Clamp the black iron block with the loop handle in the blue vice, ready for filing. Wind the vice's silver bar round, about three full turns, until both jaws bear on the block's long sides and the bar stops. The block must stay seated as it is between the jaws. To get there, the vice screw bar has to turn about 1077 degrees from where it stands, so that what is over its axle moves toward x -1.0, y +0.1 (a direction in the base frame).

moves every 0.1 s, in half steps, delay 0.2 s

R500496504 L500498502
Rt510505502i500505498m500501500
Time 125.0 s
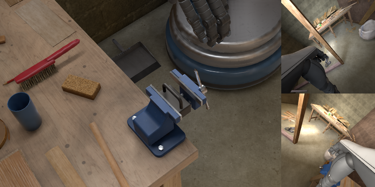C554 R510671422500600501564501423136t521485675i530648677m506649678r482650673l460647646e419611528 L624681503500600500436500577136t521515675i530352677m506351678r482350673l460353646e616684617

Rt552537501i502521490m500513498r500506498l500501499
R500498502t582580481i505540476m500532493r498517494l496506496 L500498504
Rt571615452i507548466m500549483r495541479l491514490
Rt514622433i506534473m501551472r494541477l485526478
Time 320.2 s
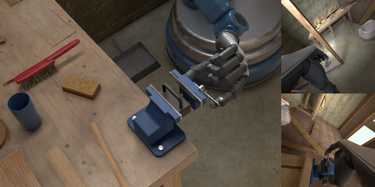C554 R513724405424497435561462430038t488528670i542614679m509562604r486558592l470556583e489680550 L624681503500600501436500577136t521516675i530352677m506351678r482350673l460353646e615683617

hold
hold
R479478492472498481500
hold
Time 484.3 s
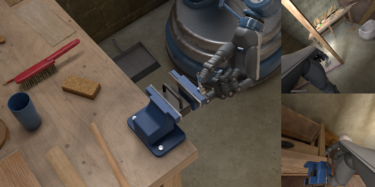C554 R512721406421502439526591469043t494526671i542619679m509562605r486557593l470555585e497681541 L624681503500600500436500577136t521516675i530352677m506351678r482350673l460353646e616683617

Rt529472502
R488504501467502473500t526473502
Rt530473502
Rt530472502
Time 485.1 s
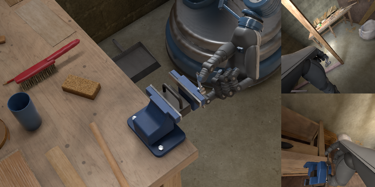C554 R512721406421502439528590466042t494526670i542619679m509562605r486557593l470555585e496681542 L624681503500600500436500577136t521516675i530352677m506351678r482350673l460353646e616683617

R488502501469502475500t524473502
R488502501469502475500t530472502
Rt526474502
R490502501469502475500t530472502
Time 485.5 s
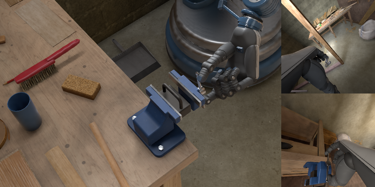C554 R512721406421502439529589465042t494527670i542619679m509562605r486557593l470555585e496681542 L624681503500600500436500577136t521516675i530352677m506351678r482350673l460353646e616683617

R490504501467502473500t525473502
Rt528472502
Rt525473502
R490502501469502475500t530472502
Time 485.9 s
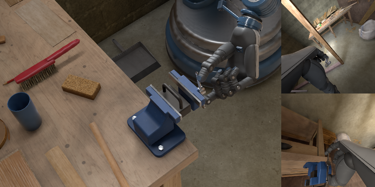C554 R512721406421502439530588464042t493527670i542619679m509562605r486557593l470555585e496681543 L624681503500600500436500577136t521516675i530352677m506351678r482350673l460353646e616683617

Rt528473502
R490504501469502475500t524473502
R490504501469502475500t529472502
R490502501469502475500t528474502
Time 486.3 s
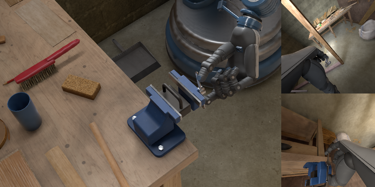C554 R512721406421502439531588463042t493527670i542619679m509562605r486557593l470555585e496681543 L624681503500600500436500577136t521516675i530352677m506351678r482350673l460353646e616683617

R490504501469502475500t524473502
R490504501469502475500t529472502
R490504501469502475500t528472502
Rt525473502
